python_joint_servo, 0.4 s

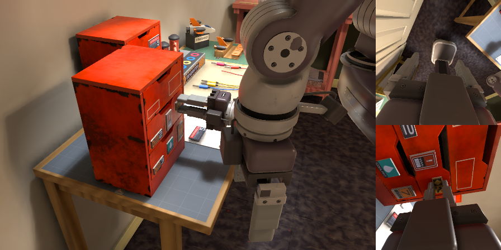R joints -4 38 77 73 28 -98 -86, 489 -262 184, 91 -40 2, -1 1 100, 22. L joints -5 18 14 112 0 36 5, 412 157 271, 0 0 -100, 0 -100 0, 94. Torso joints 823. Base. Camera 514 440 591, -4 -83 -56, -100 6 -1
right.servo_j([-0.076, 0.655, 1.347, 1.277, 0.496, -1.708, -1.504])
right.gripper.move(0.022)
left.servo_j([-0.090, 0.323, 0.237, 1.951, 0.001, 0.631, 0.090])
left.gripper.move(0.094)
torso.move(0.823)
base.move(0.000, 0.000, 0.000)

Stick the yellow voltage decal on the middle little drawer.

right.servo_j([-0.058, 0.665, 1.332, 1.264, 0.477, -1.691, -1.515])
right.gripper.move(0.021)
left.servo_j([-0.092, 0.328, 0.236, 1.945, 0.000, 0.634, 0.092])
